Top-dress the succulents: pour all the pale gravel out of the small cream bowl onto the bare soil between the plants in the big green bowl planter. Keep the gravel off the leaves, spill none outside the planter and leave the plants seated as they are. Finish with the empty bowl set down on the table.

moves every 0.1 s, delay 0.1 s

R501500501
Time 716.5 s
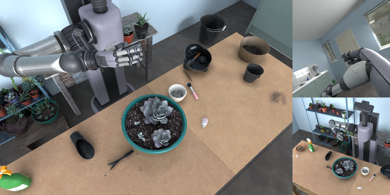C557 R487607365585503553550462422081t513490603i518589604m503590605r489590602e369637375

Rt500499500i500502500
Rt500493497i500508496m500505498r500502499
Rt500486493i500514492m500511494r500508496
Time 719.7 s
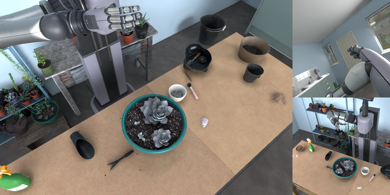C557 R487573365585503553550462422081t512469589i518610590m503611590r489611587e370603375

R525544504503507505500
R530554506504509506500
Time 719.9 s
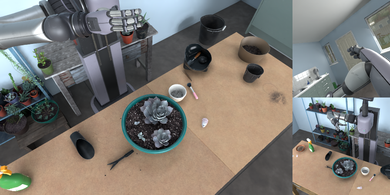C557 R490578366586504551549464420081t512469589i518610590m503611590r489611587e371604373

R531560509504509506500
R531563512504510506500
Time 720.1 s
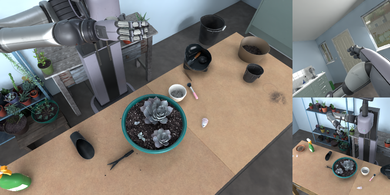C557 R495587366588506547546467417081t512469589i518610590m503611590r489611587e374606371

R529564515504510506500
R528564518504510506500
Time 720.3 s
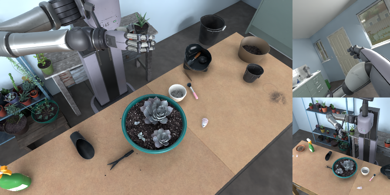C557 R500598368591508542542471414081t512469589i518610590m503611590r489611587e378607367

R527564520504510506500
R525564522505510506500
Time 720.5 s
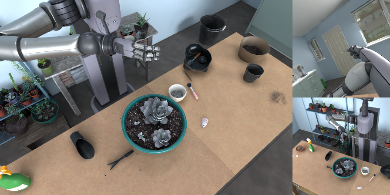C557 R504608370593510537538474411081t512469589i518610590m503611590r489611587e384608364

R524564523505511506500
R522564525505511506500
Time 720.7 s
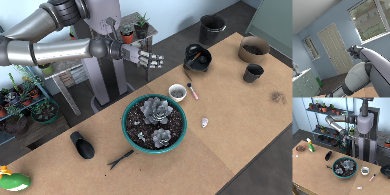C557 R509619373594512532534478408081t512469589i518610590m503611590r489611587e392610360

R521564526504511506500
R519564528504510507500
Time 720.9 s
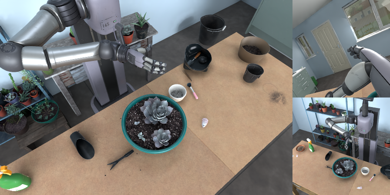C557 R512630377596514526528481406081t512469589i518610590m503611590r489611587e402613356

R518564529504510507500
R516564530504510506500e558543502
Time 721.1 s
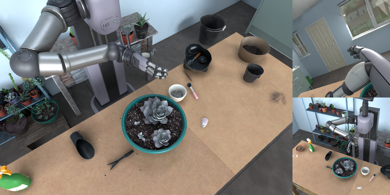C557 R515640381596517521524485404081t512469589i518610590m503611590r489611587e412619355

R515564531504510506500e555548509
R514563532504510506500e551551516
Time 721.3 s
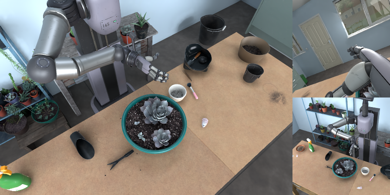C557 R518651386597520516519487403081t512469589i518610590m503611590r489611587e421626356

R513563533505510506500e547552522
R511563533505510506500e542551527
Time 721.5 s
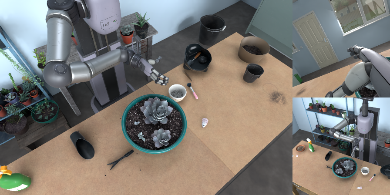C557 R520662390597523511513490401081t512469589i518610590m503611590r489611587e429635359

R510564533504510506500e533554533
R508564532504510506500e526552537
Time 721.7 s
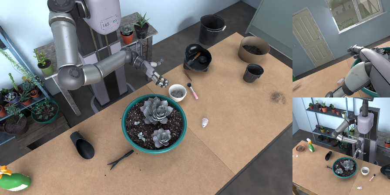C557 R522672395597525506508494401081t512469589i518610590m503611590r489611587e435643364

R507564529504510506500e521548539
R505562525504509506500e517541538
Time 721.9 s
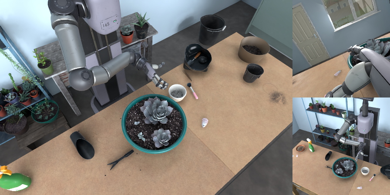C557 R524683400596528501502496400081t512469589i518610590m503611590r489611587e439652370

R503555518503508505500
R502545511503506504500
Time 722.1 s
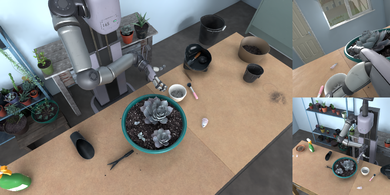C557 R524693404595531497497498400081t512469589i518610590m503611590r489611587e442658376

R501529505
hold
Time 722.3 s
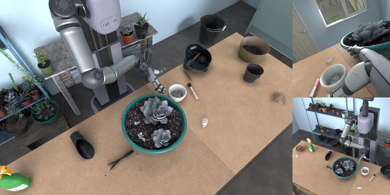C557 R525701406594533494494500400081t512469589i518610590m503611590r489611587e443661379

hold
R500501500
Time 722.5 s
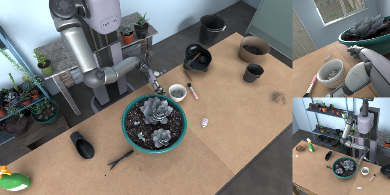C557 R525703406594534494493500400081t512469589i518610590m503611590r489611587e443661380

hold
hold
R508506496
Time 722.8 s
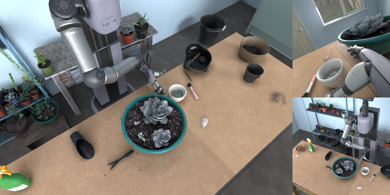C557 R525703406594534494493500400081t512469589i518610590m503611590r489611587e443661380

R516513492
R523519488
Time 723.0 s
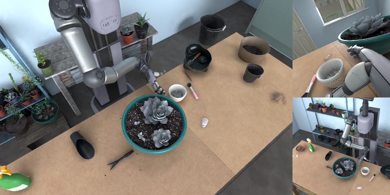C557 R526704405594534494493500400081t512469589i518610590m503611590r489611587e444661381

R526523486
R527523485
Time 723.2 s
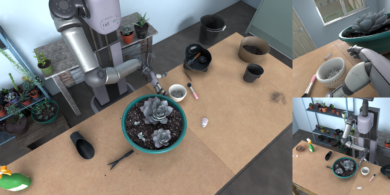C557 R530707403594534494493500400081t512469589i518610590m503611590r489611587e446662382

R526522485
R523518486
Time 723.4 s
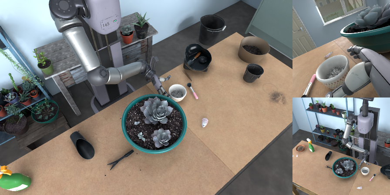C557 R534711400594534494493500400081t512469589i518610590m503611590r489611587e448662385

R519514489
R513508493
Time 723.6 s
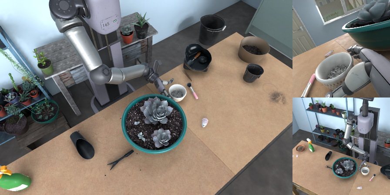C557 R538714398594534494493500400081t512469589i518610590m503611590r489611587e450663387

hold
hold
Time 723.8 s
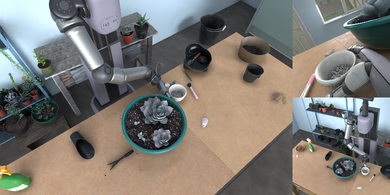C557 R540716397594534494493500400081t512469589i518610590m503611590r489611587e451663387

hold
hold
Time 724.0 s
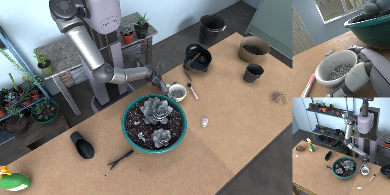C557 R540716397594534494493500400081t512469589i518610590m503611590r489611587e451663387

Rt500503503i500495504m500496504r500496504
Rt500504504i500494505m500495505r500495504
Ri500494505m500495504r500496504
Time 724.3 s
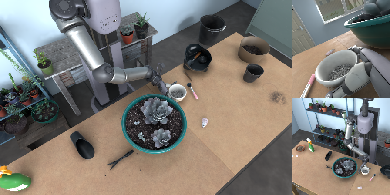C557 R540716397594534494493500400081t513471592i518606593m503608594r489608590e451663387

Rt500503502i500494504m500494504r500495504
Ri500493505m500494504r500495504
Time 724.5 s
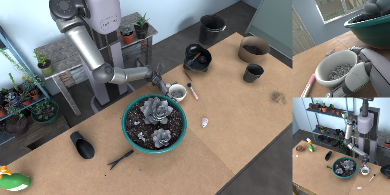C557 R540716397594534494493500400081t513473593i518603596m503605596r489605592e451663387

Rt500502501i500499500m500495503r500495504
Rt500502502m500495504r500495504
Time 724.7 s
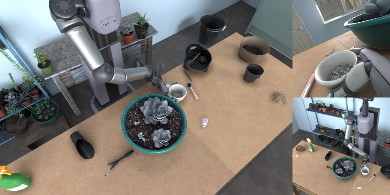C557 R540716397594534494493500400081t513474594i518600598m503601598r489602595e451663387

Rt500503502m500495503r500495503
Rt500503502m500495503r500494504
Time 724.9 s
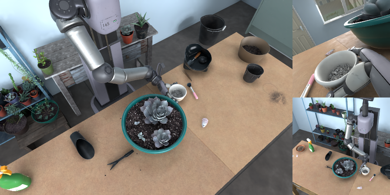C557 R540716397594534494493500400081t513476595i518602596m503598601r489599597e451663387

Rt500504503i500501500m500495503r500494503
Rt500504503i500501500m500495503r500494503
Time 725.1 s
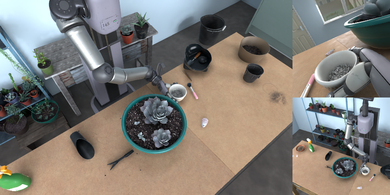C557 R540716397594534494493500400081t513478597i518602596m503595602r489595600e451663387

Rt500505503m500495503r500494502
Rt500504502m500495502r500495502
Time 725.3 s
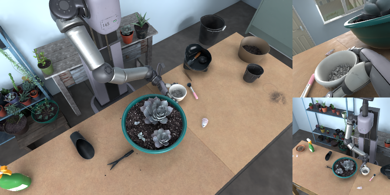C557 R540716397594534494493500400081t513481599i518603596m503592604r490591601e451663387

Rt500504502m500495501r500496501
Rm500495500r500494500
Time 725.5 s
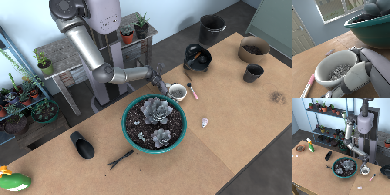C557 R540716397594534494493500400081t512483600i518603596m503589605r490589602e451663387

Rt500498499m500495500r500495500
Rm500499500r500495500
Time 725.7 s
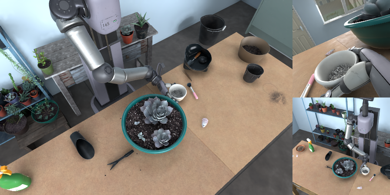C557 R540716397594534494493500400081t512484600i518603596m503586605r490584602e451663387

Rt501512504i500493504m500497501r500505500
Rt501527506i500487506m500494501
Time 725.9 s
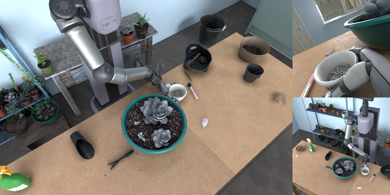C557 R540716397594534494493500400081t512484600i518602597m503586605r490584602e451663387

Rt501534505i499483506m500489501
Ri499487504m500486500r500501500
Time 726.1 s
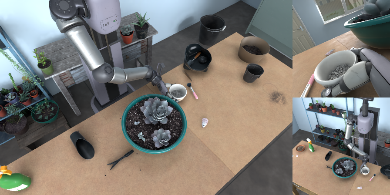C557 R540716397594534494493500400081t513496604i517593600m503586606r490589602e451663387

Rt500523501i500489503m500483499r500499500
Rt500523501i500491503
